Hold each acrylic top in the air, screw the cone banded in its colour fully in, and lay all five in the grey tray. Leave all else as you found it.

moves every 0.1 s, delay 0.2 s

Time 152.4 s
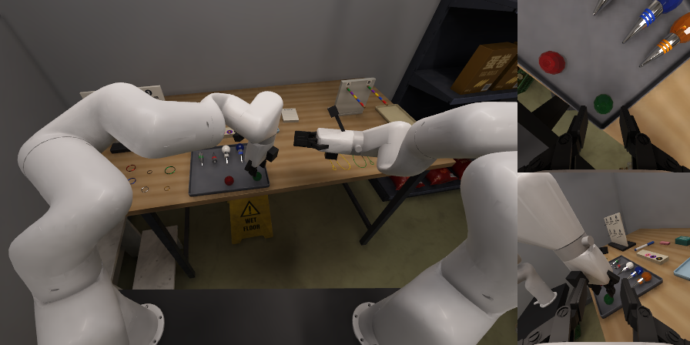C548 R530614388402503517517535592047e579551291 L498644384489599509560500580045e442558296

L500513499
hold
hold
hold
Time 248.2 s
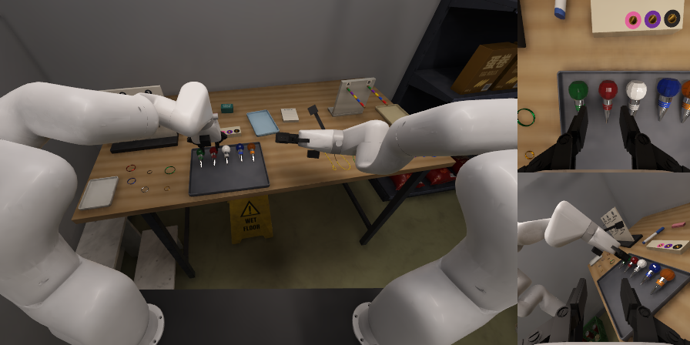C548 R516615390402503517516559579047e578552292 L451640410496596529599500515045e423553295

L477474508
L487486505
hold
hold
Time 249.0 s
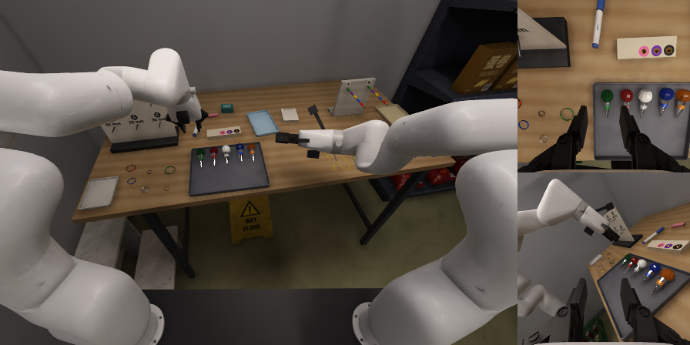C548 R516615390402503517516559579047e578552292 L438623415496596529599500515045e421552293

hold
hold
hold
hold
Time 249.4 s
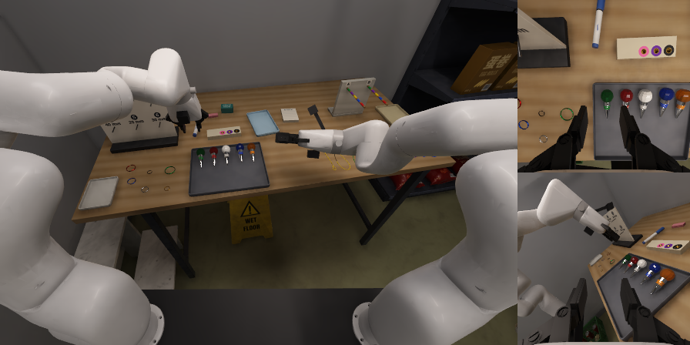C548 R516615390402503517516559579047e578552292 L438623415496596529599500515045e421552293

hold
hold
hold
hold
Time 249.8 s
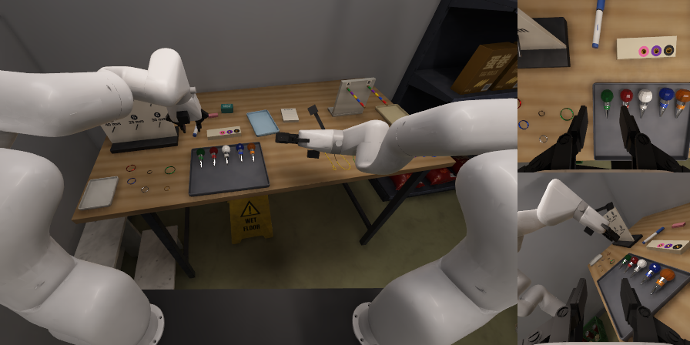C548 R516615390402503517516559579047e578552292 L438623415496596529599500515045e421552293

done
